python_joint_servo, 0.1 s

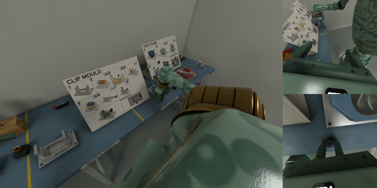R joints -16 48 31 101 95 -123 -140, 285 -566 20, 0 0 -100, -15 -99 0, 25. L joints 55 37 -38 111 -95 95 -98, 382 53 278, -29 -84 -46, -81 47 -35, 110. Torso joints 371. Base. Camera 102 -68 552, 42 -59 -69, -82 -58 0
right.servo_j([-0.272, 0.845, 0.538, 1.756, 1.658, -2.146, -2.444])
right.gripper.move(0.025)
left.servo_j([0.952, 0.637, -0.668, 1.943, -1.665, 1.663, -1.715])
left.gripper.move(0.110)
torso.move(0.371)
base.move(0.000, 0.000, 0.000)

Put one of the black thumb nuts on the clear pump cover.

right.servo_j([-0.284, 0.927, 0.555, 1.774, 1.763, -2.184, -2.408])
right.gripper.move(0.000)
